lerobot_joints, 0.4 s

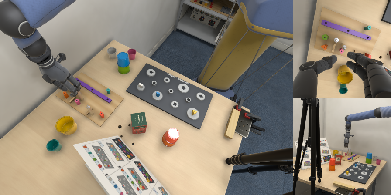R joints 85 74 -102 50 -78 14 -16, 614 -969 144, 0 9 -100, 12 99 8, 28, tips 0 -26 176, 15 24 178, -15 24 178. Torso joints 743. Base. Camera 930 -578 783, -49 -4 -87, -20 98 7
{"j1.pos": 85.2, "j2.pos": 74.1, "j3.pos": -102.3, "j4.pos": 50.5, "j5.pos": -77.6, "j6.pos": 13.8, "j7.pos": -15.9, "grip.pos": 18, "thumb_x.pos": 0.0, "thumb_y.pos": -26.1, "thumb_z.pos": 176.2, "index_x.pos": 15.2, "index_y.pos": 24.2, "index_z.pos": 178.1, "middle_x.pos": -15.2, "middle_y.pos": 24.3, "middle_z.pos": 177.8, "t1.pos": 743.1, "forward.pos": 0.0, "left.pos": 0.0, "turn_left.pos": 0.0}

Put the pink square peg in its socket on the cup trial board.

{"j1.pos": 84.6, "j2.pos": 74.0, "j3.pos": -102.3, "j4.pos": 50.7, "j5.pos": -76.4, "j6.pos": 13.3, "j7.pos": -15.3, "grip.pos": 18, "thumb_x.pos": 0.0, "thumb_y.pos": -26.1, "thumb_z.pos": 176.1, "index_x.pos": 15.2, "index_y.pos": 24.4, "index_z.pos": 178.0, "middle_x.pos": -15.2, "middle_y.pos": 24.4, "middle_z.pos": 177.7, "t1.pos": 743.2, "forward.pos": 0.0, "left.pos": 0.0, "turn_left.pos": 0.0}
